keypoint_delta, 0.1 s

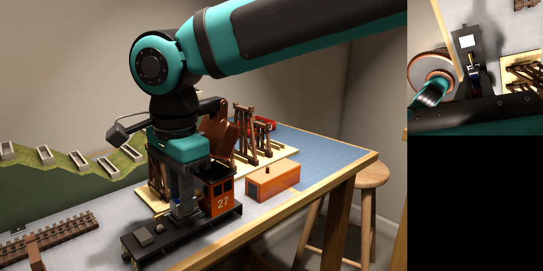R -51 272 400, 0 100 0, -60 0 80, 23. Camera 341, -2 37 93, 100 5 0

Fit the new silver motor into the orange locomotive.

R501503500485500519513500482
